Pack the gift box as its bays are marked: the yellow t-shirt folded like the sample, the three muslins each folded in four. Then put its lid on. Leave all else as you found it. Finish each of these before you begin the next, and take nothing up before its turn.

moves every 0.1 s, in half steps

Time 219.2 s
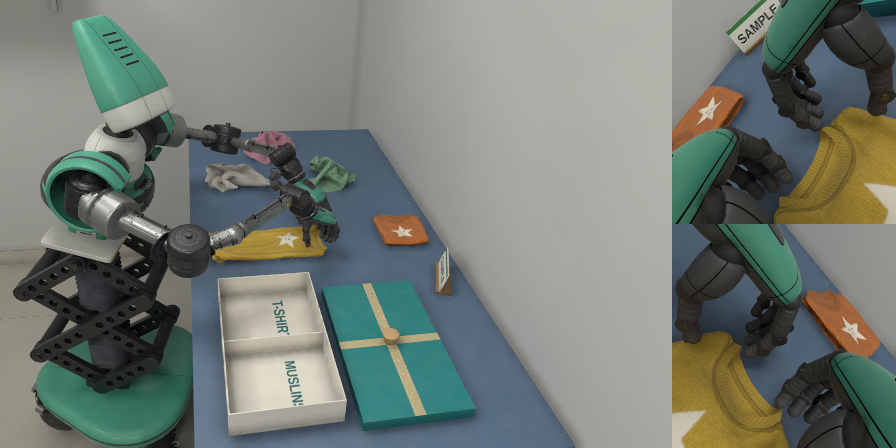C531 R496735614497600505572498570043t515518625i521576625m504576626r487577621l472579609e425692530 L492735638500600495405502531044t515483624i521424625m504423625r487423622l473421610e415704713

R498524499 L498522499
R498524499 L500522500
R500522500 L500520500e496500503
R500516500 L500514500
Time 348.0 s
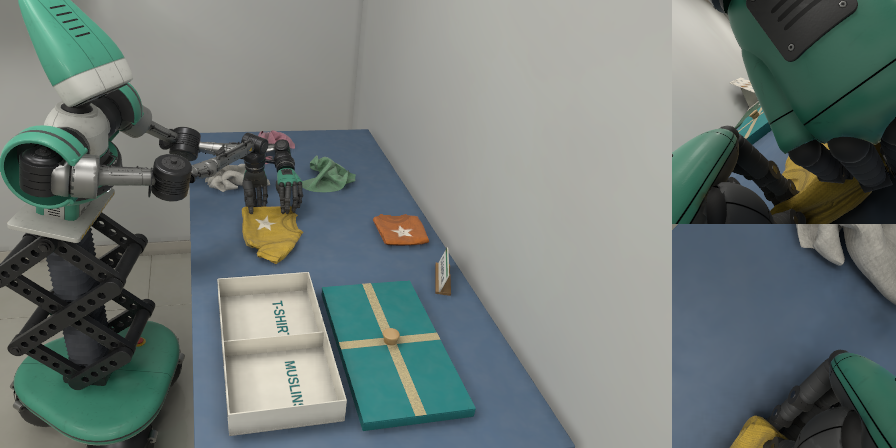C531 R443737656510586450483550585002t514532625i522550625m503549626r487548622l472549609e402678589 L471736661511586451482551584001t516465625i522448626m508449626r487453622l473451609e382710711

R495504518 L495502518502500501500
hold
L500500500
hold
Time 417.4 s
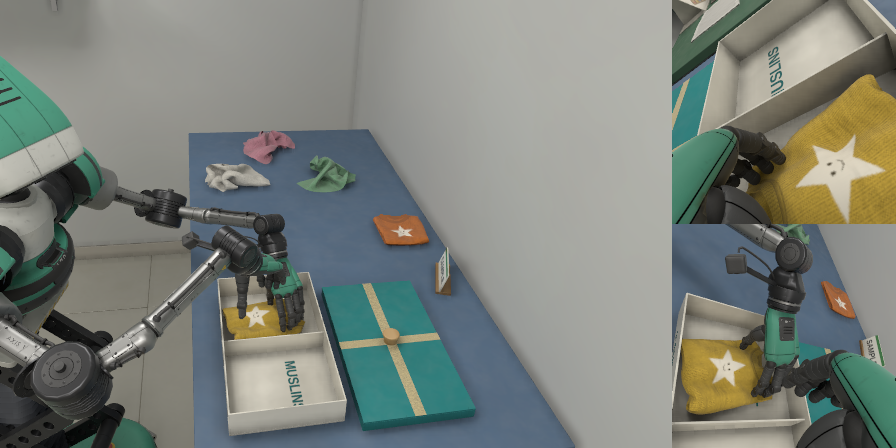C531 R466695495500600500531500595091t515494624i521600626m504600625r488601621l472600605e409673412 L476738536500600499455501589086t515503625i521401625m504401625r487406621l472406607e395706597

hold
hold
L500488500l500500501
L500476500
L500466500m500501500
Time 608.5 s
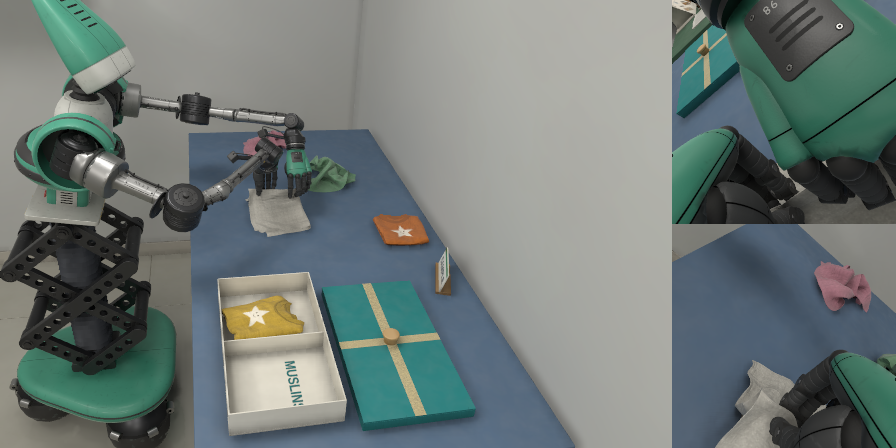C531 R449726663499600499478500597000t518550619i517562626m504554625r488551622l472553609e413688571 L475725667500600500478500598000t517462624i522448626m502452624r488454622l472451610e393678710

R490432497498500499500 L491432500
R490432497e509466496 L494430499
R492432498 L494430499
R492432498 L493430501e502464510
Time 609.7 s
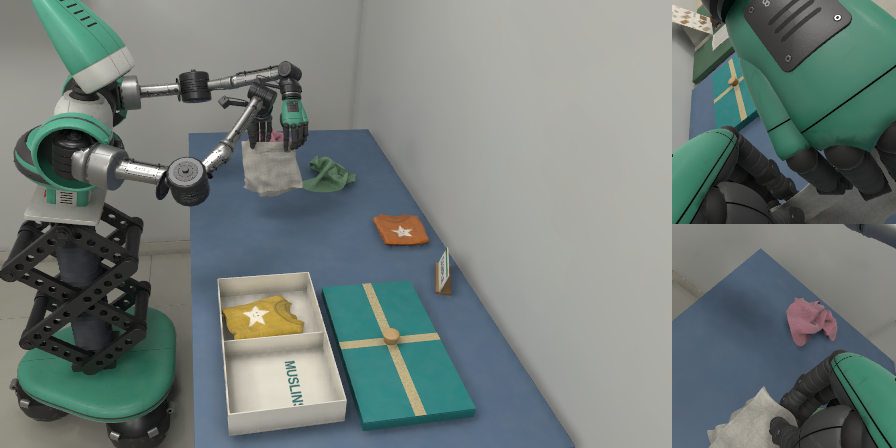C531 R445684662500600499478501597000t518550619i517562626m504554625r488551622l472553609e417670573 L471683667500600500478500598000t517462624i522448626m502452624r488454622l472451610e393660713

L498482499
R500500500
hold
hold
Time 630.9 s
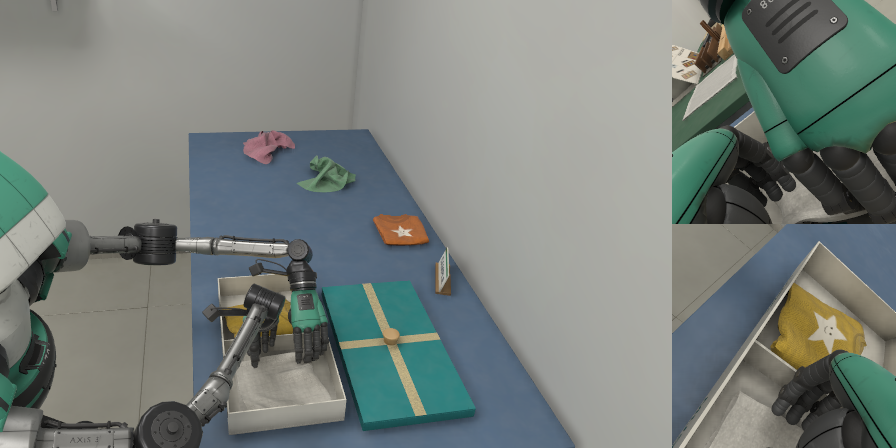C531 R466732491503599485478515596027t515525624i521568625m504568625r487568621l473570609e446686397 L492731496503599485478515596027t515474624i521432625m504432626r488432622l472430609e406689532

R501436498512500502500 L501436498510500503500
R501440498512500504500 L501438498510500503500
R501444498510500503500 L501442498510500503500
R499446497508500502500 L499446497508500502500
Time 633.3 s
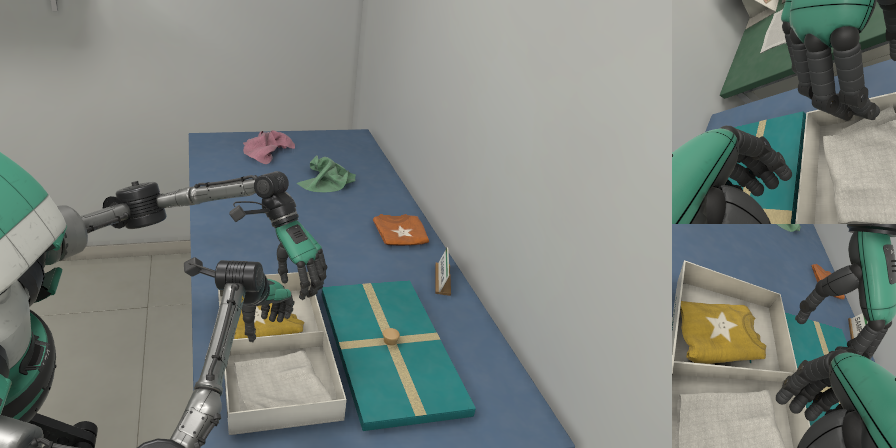C531 R472695474500600500534500594052t515514624i521580625m504580625r487581621l472583609e451675371 L487693507500600500431500573052t515487624i521420625m504419626r488419622l473417609e396673546

R513484466500534500500e499482472 L481484515500466500500
R513486466500534500500 L476488512500466500500
R513484466500534500500 L476486512500466500500
R511486467499534502500 L476488512500466500500
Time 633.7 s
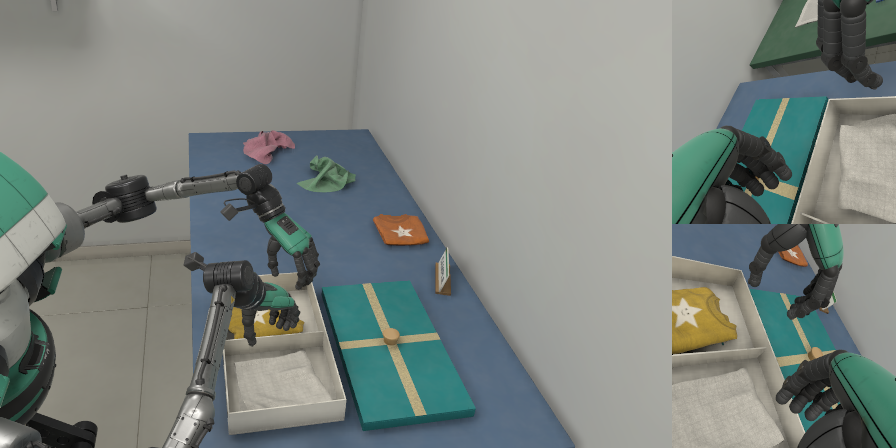C531 R475691466500600501558499582052t515514624i521580625m504580625r487581621l472583609e451672366 L482690510500600500414500551052t515487624i521420625m504419626r488419622l473417609e389671550

R513484466499534502500 L477486513500468500500
R513486466500532500500 L477486513500468500500
R513486466498534499500 L477486513500466500500
R512486468498534499500 L476486512500466500500
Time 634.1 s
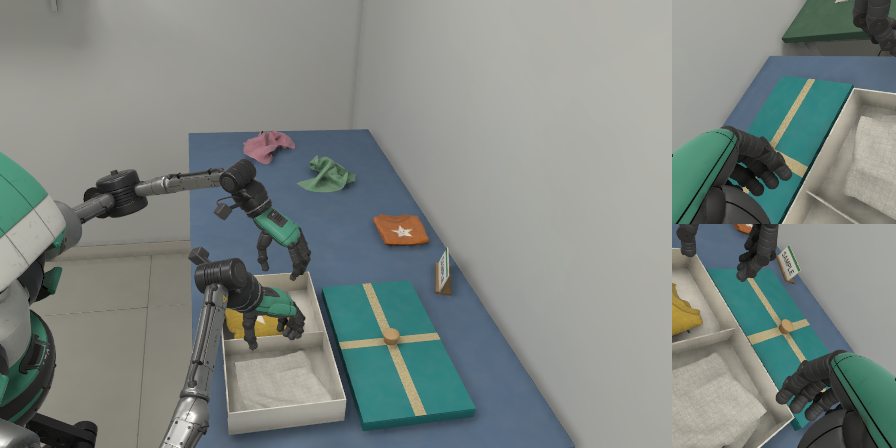C531 R478688459500600501575500566052t515514624i521580625m504580625r487581621l472583609e451670363 L478688513500600500405500530052t515487624i521420625m504419626r488419622l473417609e383670553

R512486468500534500500 L476486512500466500500
R513484466500534500500 L477486513502466501500
R513486466500534500500 L478488511501466503500
R513486466500532500500 L477488513500466500500
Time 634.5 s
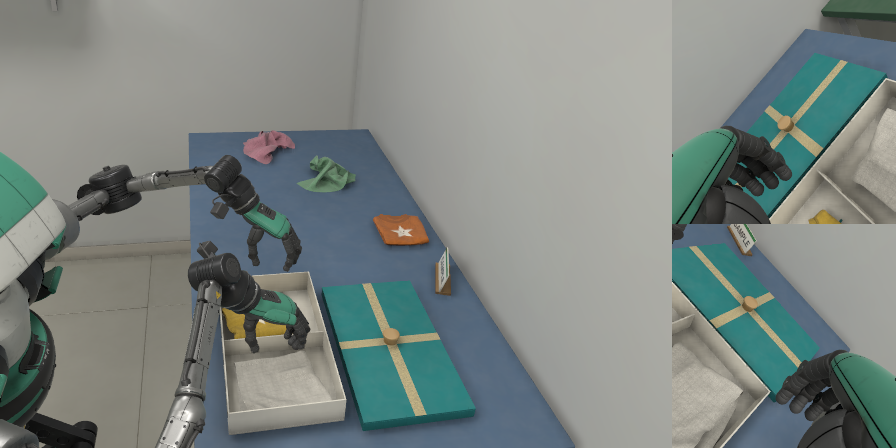C531 R480686453500600501588500548052t515514624i521580625m504580625r487581621l472583609e450668361 L474685515500600500400500509052t515487624i521420625m504419626r488419622l473417609e379668554

R512486468499532502500 L476488512500466500500
R512484468499534502500 L476486512500466500500e489484503
R511486470498532499500 L478486511500470500500
R509492480498520499500 L486492506500480500500
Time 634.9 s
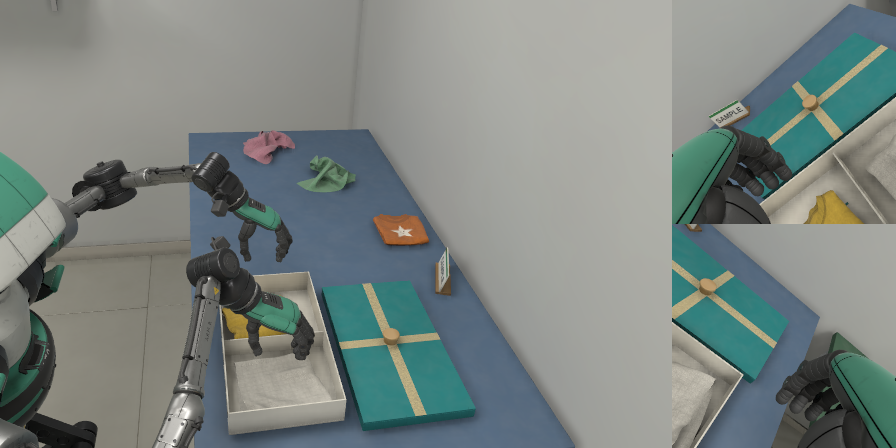C531 R483683446500600501597500524052t515514624i521580625m504580625r487581621l472583609e450666360 L469682518501600500401501483052t515487624i521420625m504419626r488419622l473417609e376666555

R503496490500508500500e499490497 L495498502
hold
hold
hold
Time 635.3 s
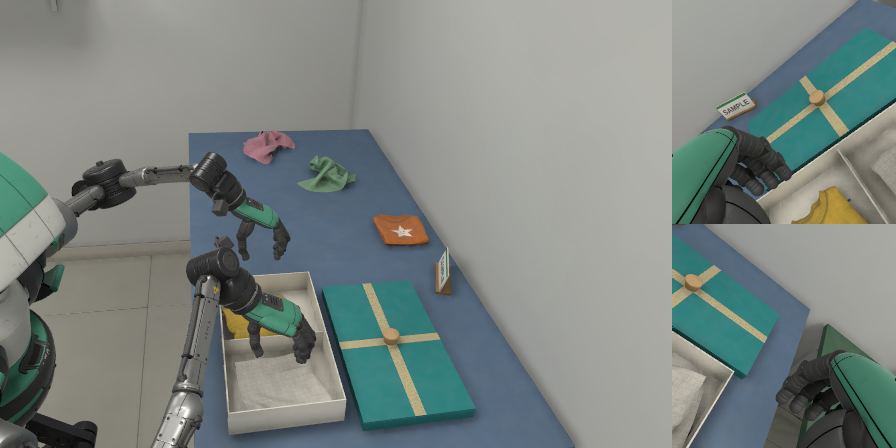C531 R483682445500600501598500520052t515514624i521580625m504580625r487581621l472583609e450665360 L468682518501600500402501479052t515487624i521420625m504419626r488419622l473417609e376666555

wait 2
B500502500
B500505500
R499500502 L499498502 B501510500
B501514500
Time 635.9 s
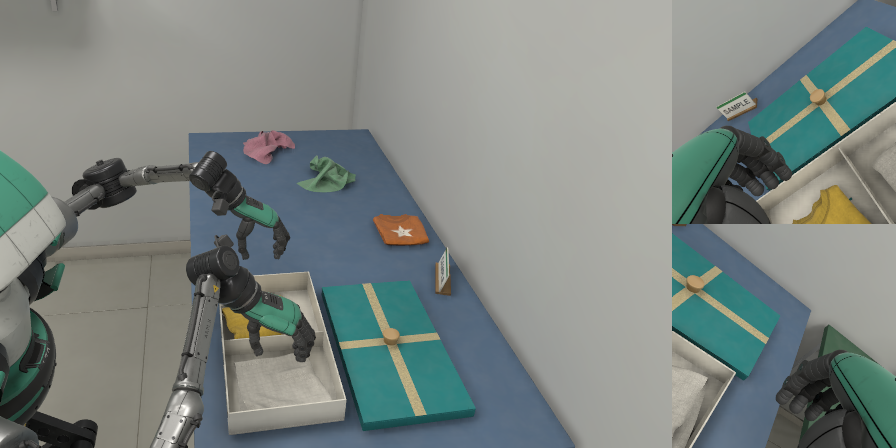C531 R483682446500600501598500521052t515514624i521580625m504580625r487581621l472583609e450665362 L468682519500600500402500479052t515487624i521420625m504419626r488419622l473417609e376666557

B501519500
B501523500
B502527500
B502530500
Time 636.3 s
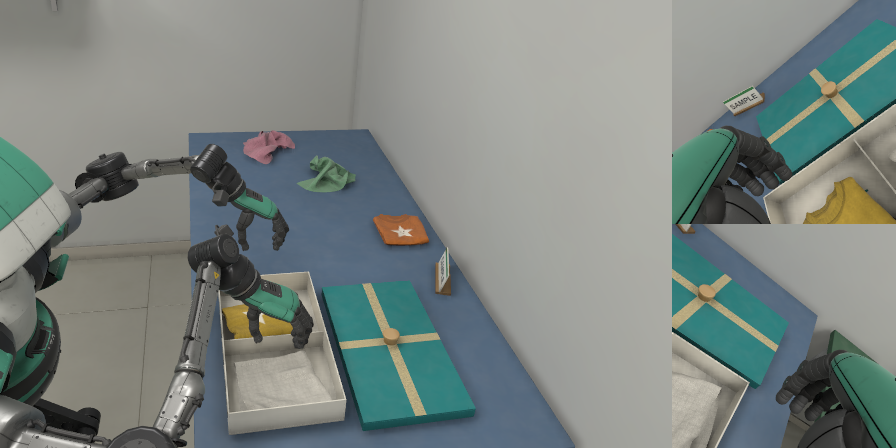C531 R482682455500600501598500521052t515514624i521580625m504580625r487581621l472583609e449665370 L466682528500600500402500479052t515487624i521420625m504419626r488419622l473417609e375666566

B503534500
B503538500
B503542500
B503545500
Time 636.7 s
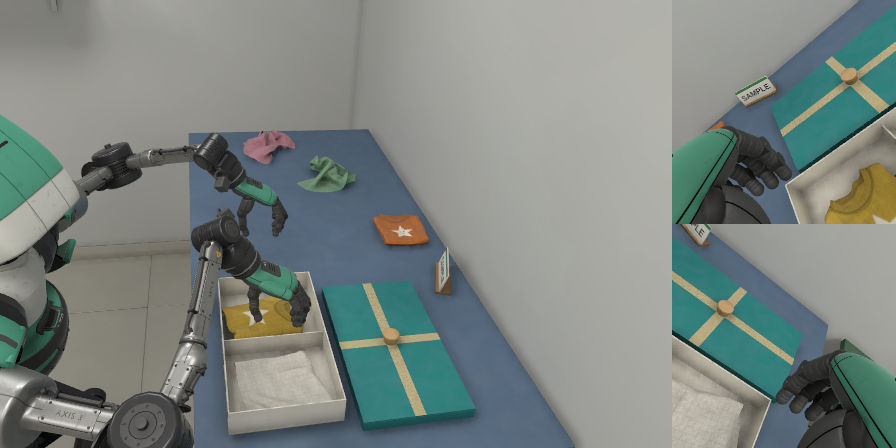C531 R480682470500600501598500521052t515514624i521580625m504580625r487581621l472583609e447665385 L465682543500600500402500479052t515487624i521420625m504419626r488419622l473417609e373666580

B503549500
B503552500
B503555500
B504557500
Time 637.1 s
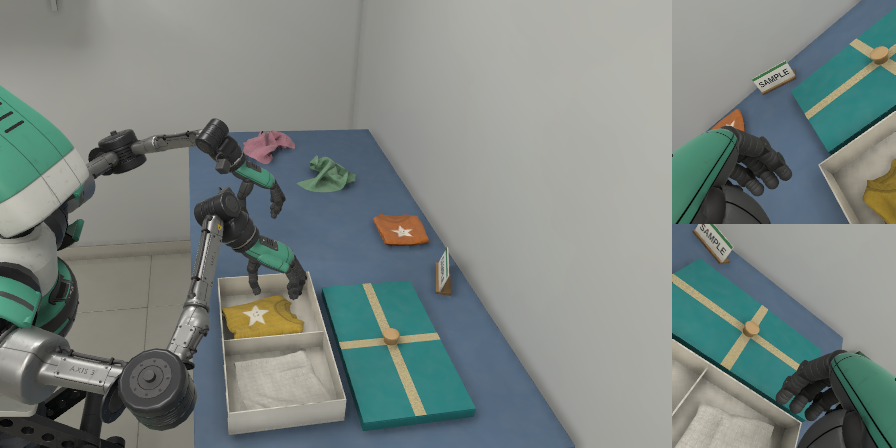C531 R477682491500600501598500521052t515514624i521580625m504580625r487581621l472583609e444665406 L462682564500600500402500479052t515487624i521420625m504419626r488419622l473417609e370666601

B504560500
B505562500
B505565500
B505567500
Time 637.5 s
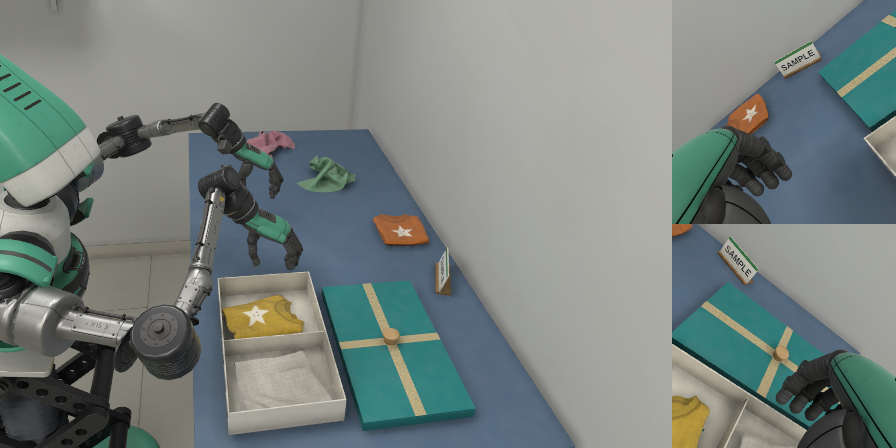C531 R474682516500600501598500521052t515514624i521580625m504580625r487581621l472583609e441665431 L458682589500600500402500479052t515487624i521420625m504419626r488419622l473417609e367666626

B504569500
B504570500
B504571500
B505572500
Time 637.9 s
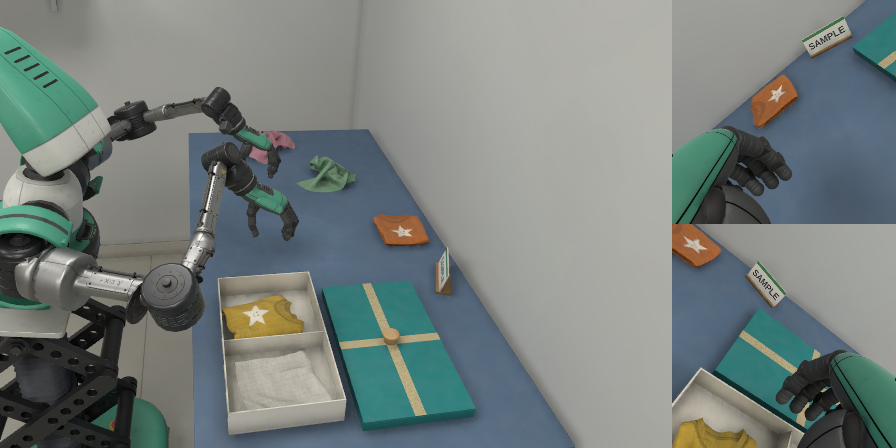C531 R469682544500600501598500521052t515514624i521580625m504580625r487581621l472583609e437665459 L454682617500600500402500479052t515487624i521420625m504419626r488419622l473417609e363666654

B505573500
B505573500
B505573500
B505574500
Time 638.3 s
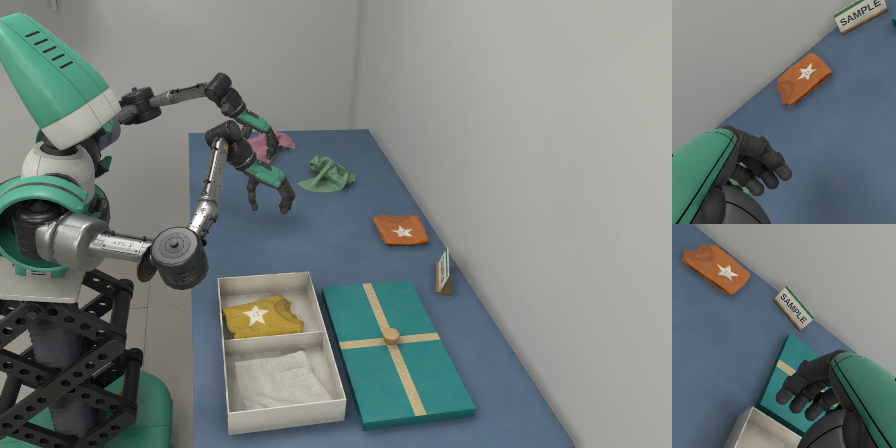C531 R466682573500600501598500521052t515514624i521580625m504580625r487581621l472583609e433665488 L450682646500600500402500479052t515487624i521420625m504419626r488419622l473417609e359666683

B505574500
B505573500
B505572500
B505571500
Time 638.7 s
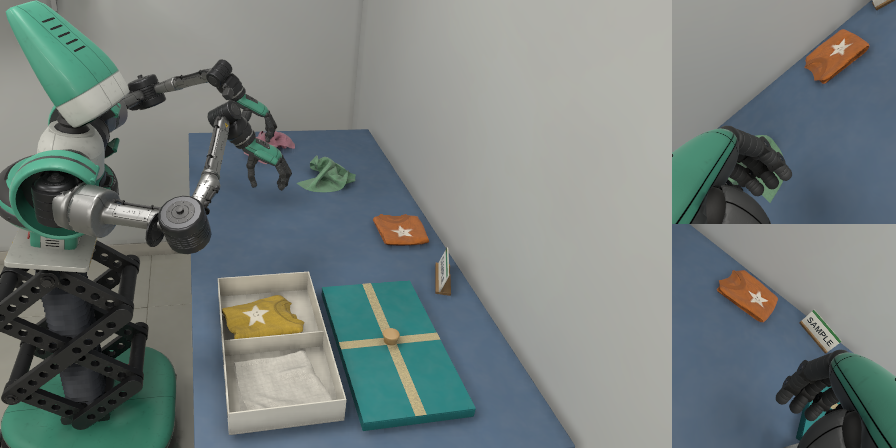C531 R461682603500600501598500521052t515514624i521580625m504580625r487581621l472583609e428665517 L446682676500600500402500479052t515487624i521420625m504419626r488419622l473417609e355666713

B505570500
B504569500
B504567500
B504565500
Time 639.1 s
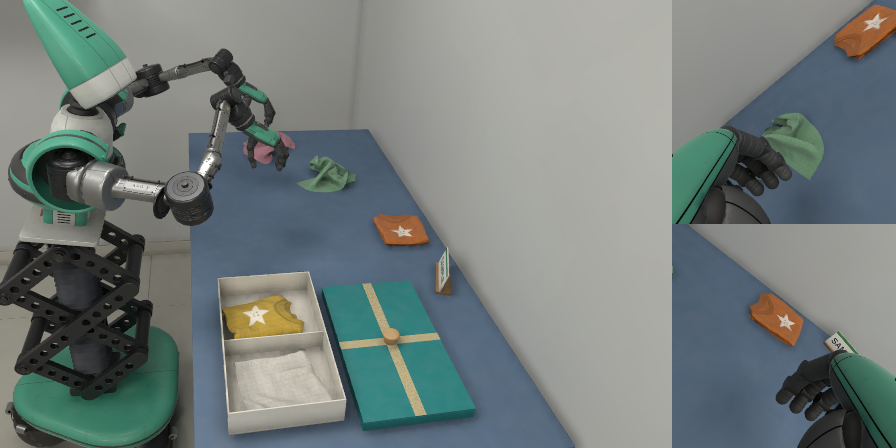C531 R458682631500600501598500521052t515514624i521580625m504580625r487581621l472583609e424665545 L442682704500600500402500479052t515487624i521420625m504419626r488419622l473417609e351666740

B505563500
B504561500
B504558500
B503555500
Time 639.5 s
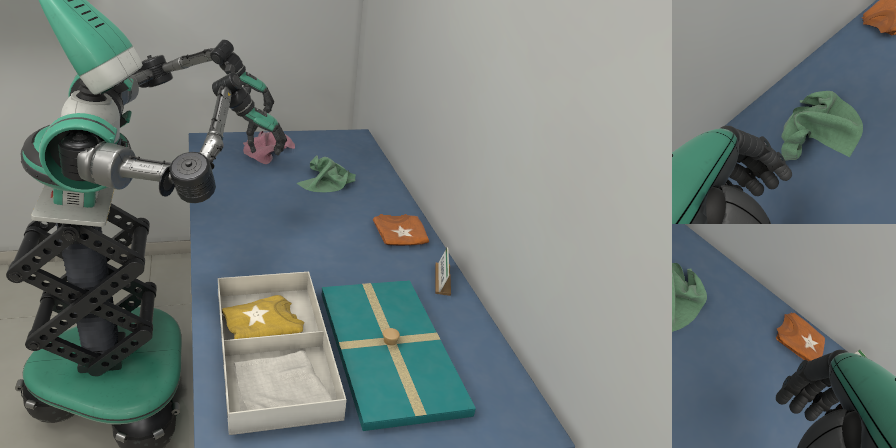C531 R454682655500600501598500521052t515514624i521580625m504580625r487581621l472583609e421665570 L439682728500600500402500479052t515487624i521420625m504419626r488419622l473417609e347666765

B504552500
B503549500
B503546500
B503542500
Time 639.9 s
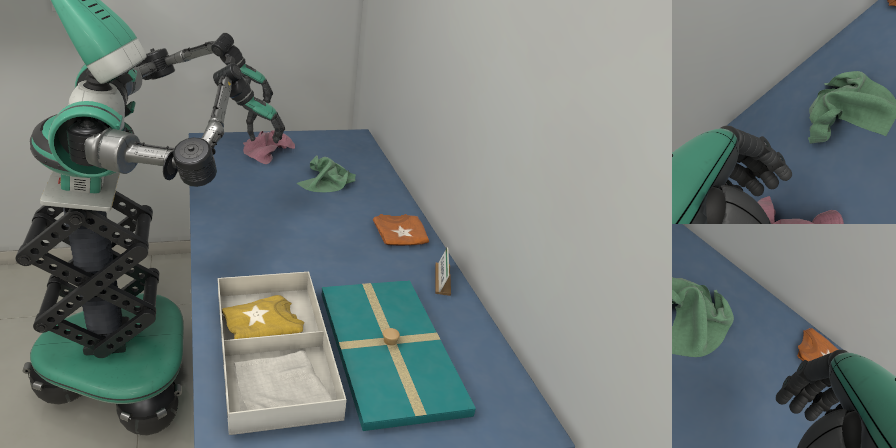C531 R451682675500600501598500521052t515514624i521580625m504580625r487581621l472583609e418665590 L436682748500600500402500479052t515487624i521420625m504419626r488419622l473417609e344666785

B503539500
B502535500
B502531500
B502527500
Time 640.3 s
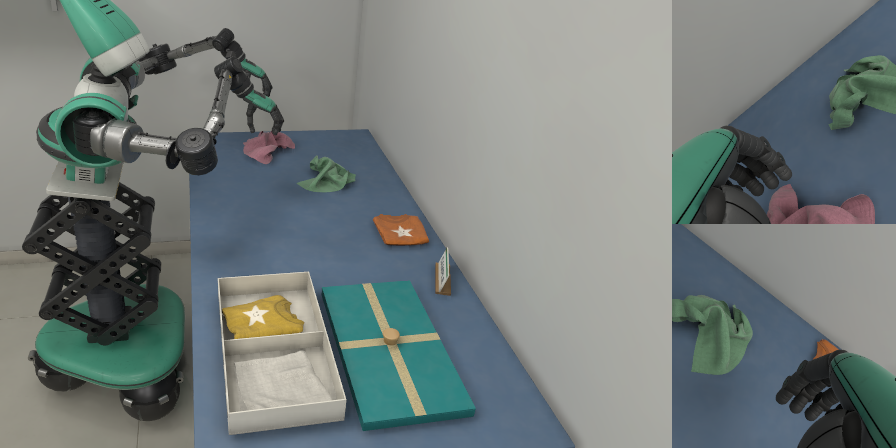C531 R449682690500600501598500521052t515514624i521580625m504580625r487581621l472583609e416665604 L434682763500600500402500479052t515487624i521420625m504419626r488419622l473417609e342666800

B502523500
B501519500
B501515500
B500511500
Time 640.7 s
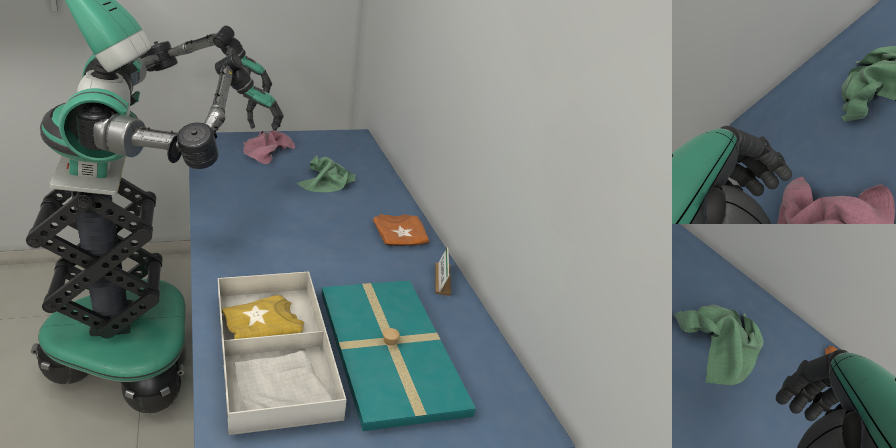C531 R448682697500600501598500521052t515514624i521580625m504580625r487581621l472583609e415665613 L433682770500600500402500479052t515487624i521420625m504419626r488419622l473417609e341666808

B500507500
hold
hold
hold
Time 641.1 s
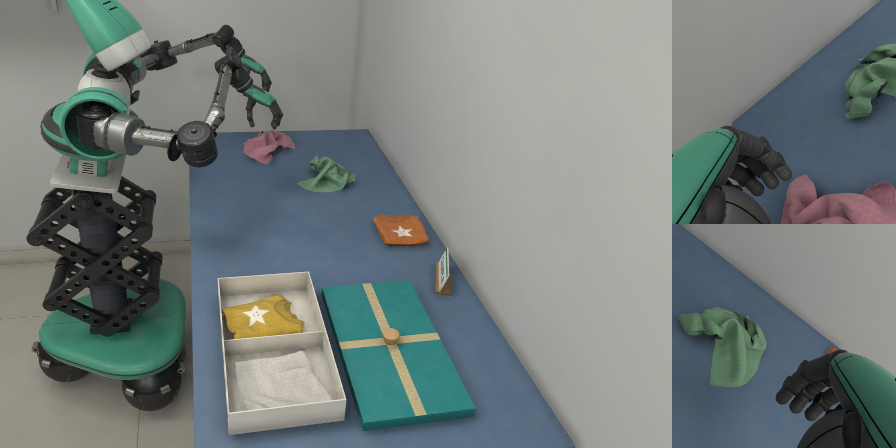C531 R448682700500600501598500521052t515514624i521580625m504580625r487581621l472583609e415665614 L432682773500600500402500479052t515487624i521420625m504419626r488419622l473417609e341666810

L530516491500492500500t500499500m500501500r500502500l500502500
L560534485500482500500t500493500i500503500m500502500
L579548479500478500500t500498500i500502500
L579546479500478500500t500493500i500504500m500502500
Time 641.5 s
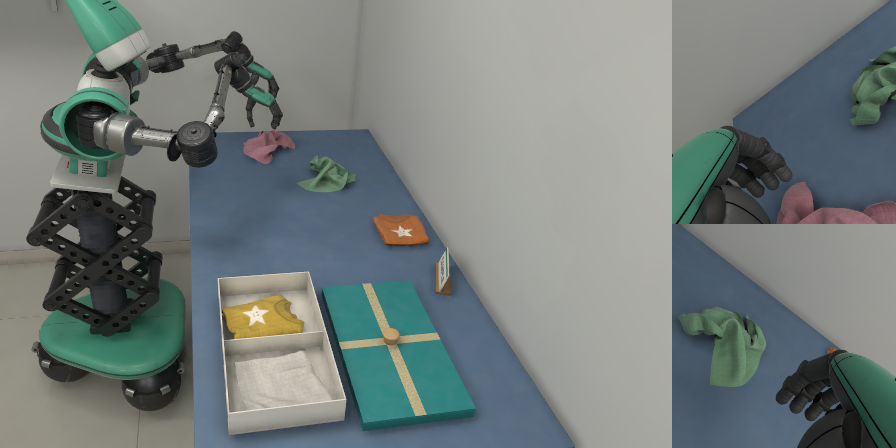C531 R448682700500600501598500521052t515514624i521580625m504580625r487581621l472583609e415665614 L442688770500600500405500470046t515483624i521422625m504421626r488421622l472419609e350668806

L578546478501478498500t500502500i500499500
L577544480501476498500i500499500
L577544480501476498500
L577544480501478498500e565506451
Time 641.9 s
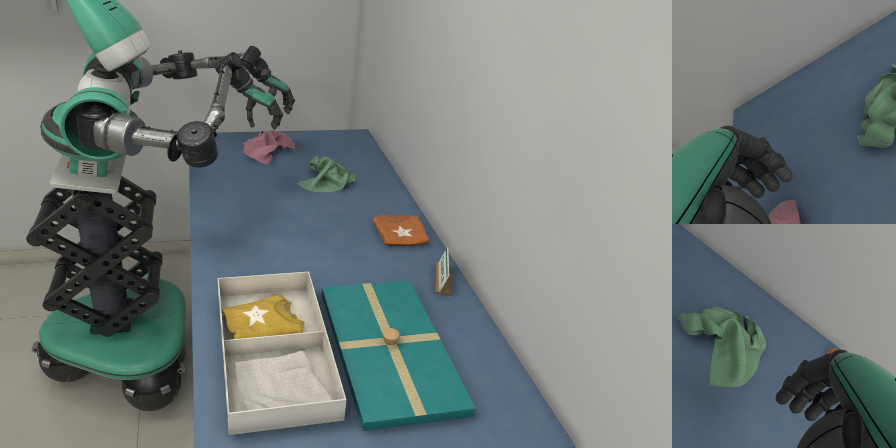C531 R448682699500600501598500521052t515514624i521580625m504580625r487581621l472583609e415665614 L456695767500600500410500457047t515484624i521422625m504422626r488421622l472419609e365671797

L579544479501478498500
L577544480501478498500
L566550483501480498500
L554556488501484498500
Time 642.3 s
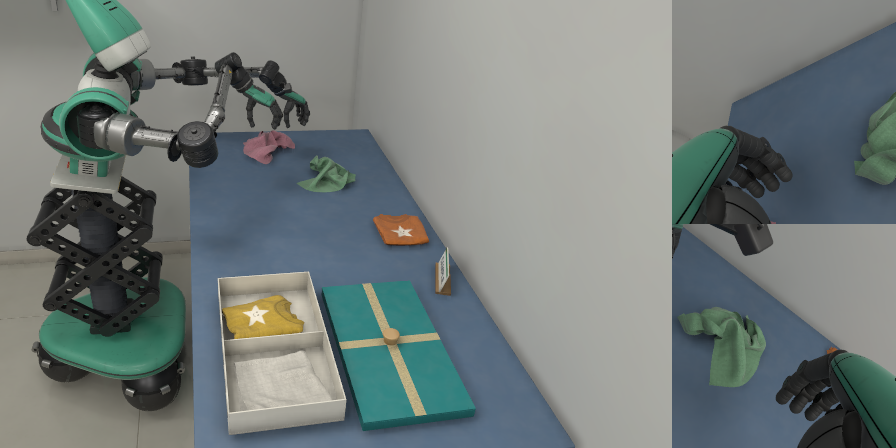C531 R448682699500600501598500521052t515514624i521580625m504580625r487581621l472583609e415665614 L473706762500600500418500443048t515485624i521422625m504422626r488421622l472419609e377673786

L548558491501486498500
L548558491501486498500
L546560490501486498500
L547560489501486498500
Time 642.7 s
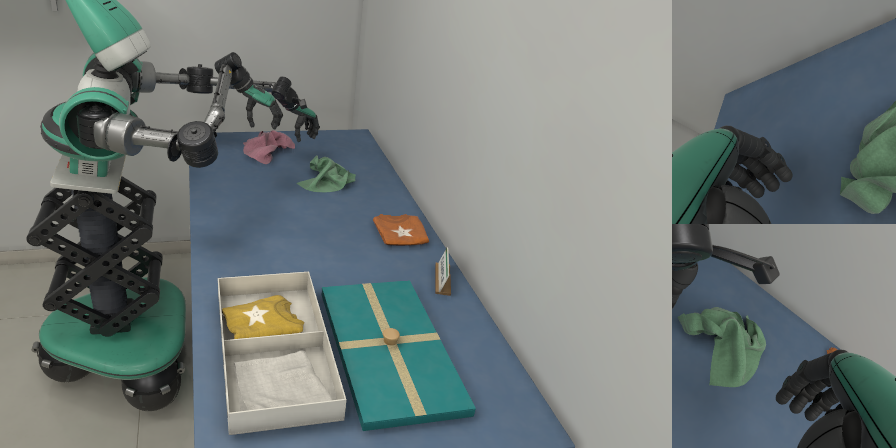C531 R448682699500600501598500521052t515514624i521580625m504580625r487581621l472583609e415665614 L482718760500600500424500435048t515485624i521422625m504422626r488421622l472419609e384676775

L549558490501486498500
L546554490501488498500
L528536494501492498500
hold
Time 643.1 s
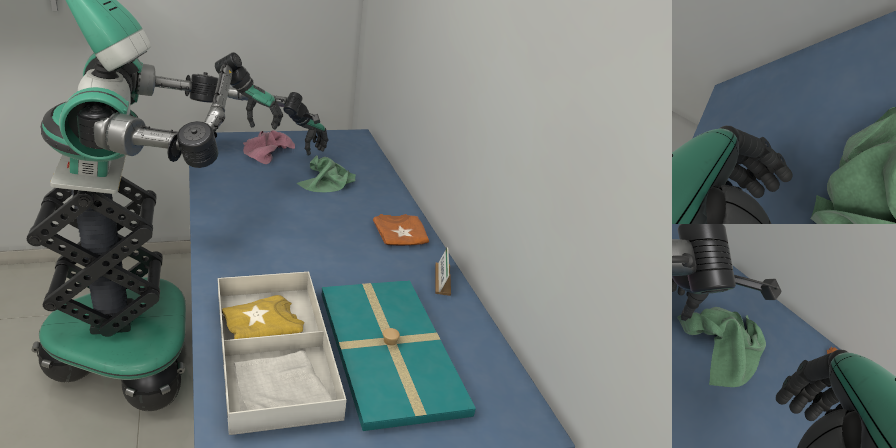C531 R448682699500600501598500521052t515514624i521580625m504580625r487581621l472583609e415665614 L491728758500600500429500430048t515485624i521422625m504422626r488421622l472419609e389678761

hold
hold
L500500500
L500504500
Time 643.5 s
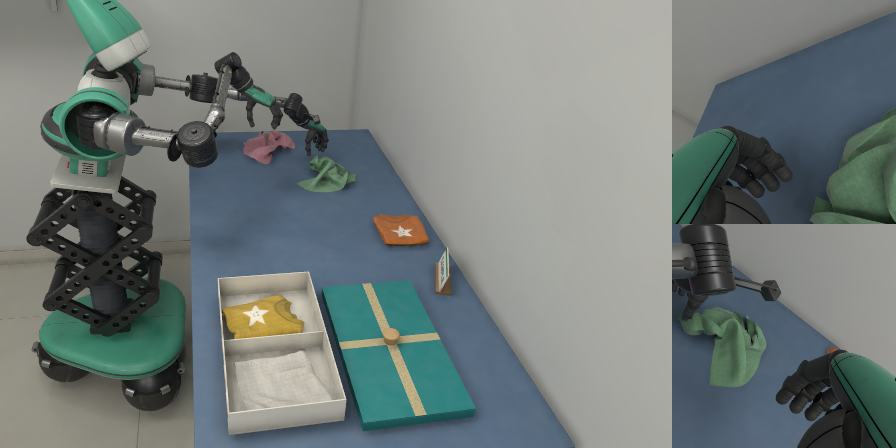C531 R448682700500600501598500521052t515514624i521580625m504580625r487581621l472583609e415665614 L491728759501600500429501429048t515485624i521422625m504422626r488421622l472419609e389678761

L500522500
L497544501
L498558499500498500500
L498554499
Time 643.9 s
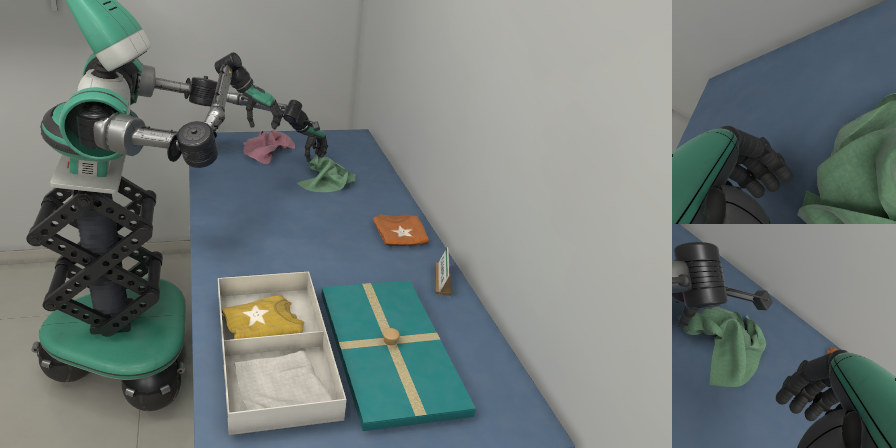C531 R448682699500600501598500521052t515514624i521580625m504580625r487581621l472583609e415665614 L491736759501600501430501429048t515485624i521422625m504422626r488421622l472419609e389681760

L498534499
L499512502500500500500
hold
hold
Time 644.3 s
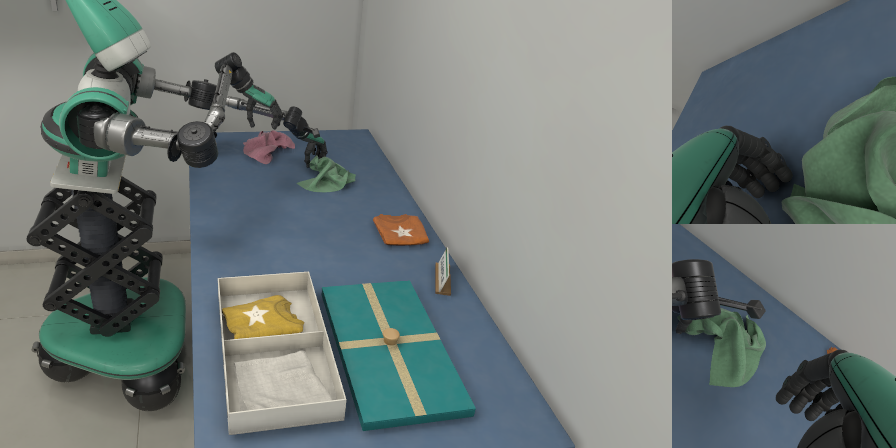C531 R448682699500600501598500521052t515514624i521580625m504580625r487581621l472583609e415665614 L491740759500600500430501429048t515485624i521422625m504422626r488421622l472419609e389683758

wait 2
L500502500
L500504500
L498506499
L498506499
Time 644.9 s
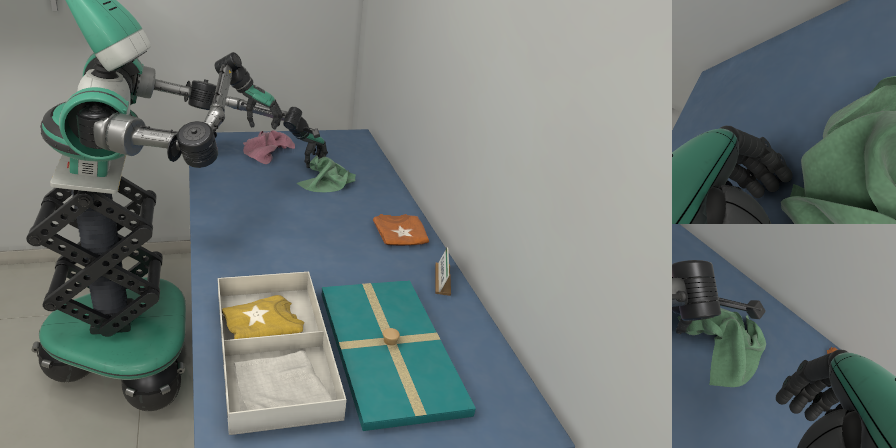C531 R448682699500600501598500521052t515514624i521580625m504580625r487581621l472583609e415665614 L491741759501600501430501429048t515485624i521422625m504422625r488421622l472419609e389683758

hold
hold
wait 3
Lt500495500i500505500m500505500r500505500l500506500
hold
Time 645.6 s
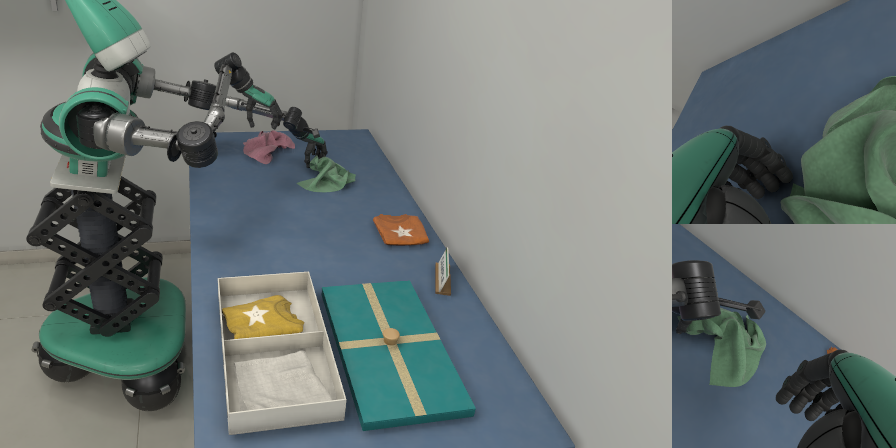C531 R448682699500600501598500521052t515514624i521580625m504580625r487581621l472583609e415665614 L491741759501600500430501429045t515484624i521424625m504424625r488423622l472422609e389683758

Li500505500m500505500r500505500l500506500
Lt500495500i500505500m500505500r500506500l500506500
Li500505500m500505500r500506500l500506500
Lt500495500i500505500m500505500r500506500l500506500
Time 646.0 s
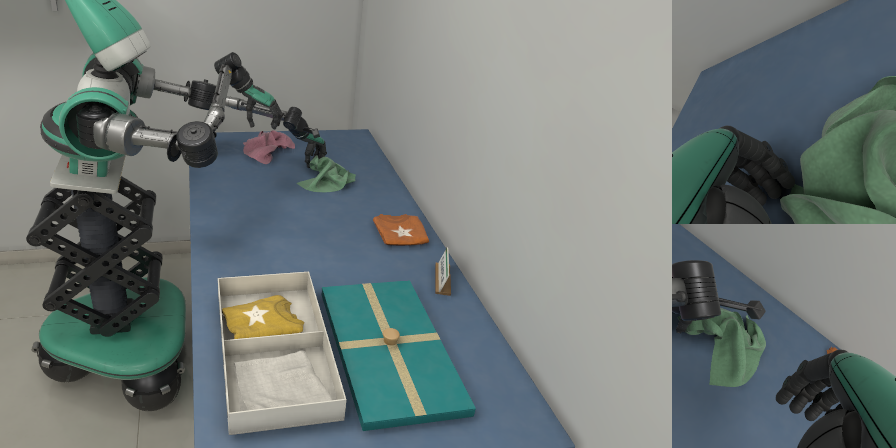C531 R448682699500600501598500521052t515514624i521580625m504580625r487581621l472583609e415665614 L491741758501600500430501429037t515481625i521429625m504429625r488429622l472429609e389683758

Lt500495500i500505500m500505500r500506500l500505500
Lt500494500i500505500m500505500r500506500l500505500
Lt500494500i500505500m500505500r500506500l500505500
Lt500493500i500505500m500505500r500506500l500505500
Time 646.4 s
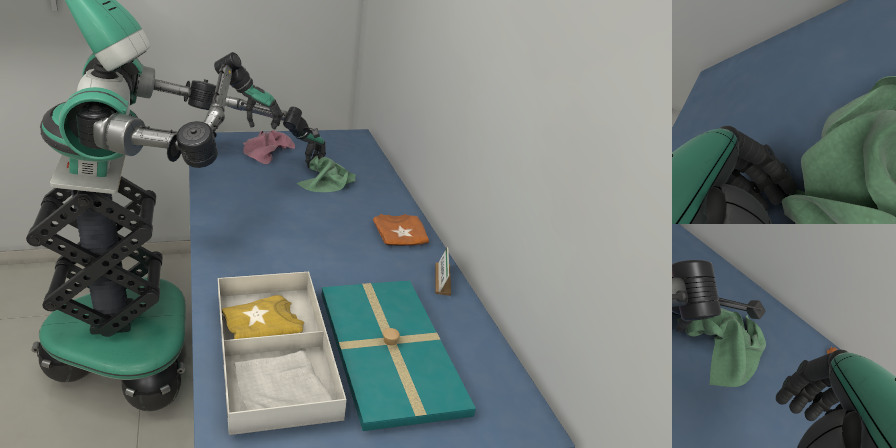C531 R448682699500600501598500521052t515514624i521580625m504580625r487581621l472583609e415665614 L491741758500600500430500429028t515479625i521435625m504435625r488437622l472435609e389683758

Lt500492500i500505500m500505500r500506500l500505500
Lt500492499i500505500m500505500r500506499l500505500
Lt500491499i500505500m500505500r500506499l500505500
Lt501492499i500506500m500505500r500506500l500505500
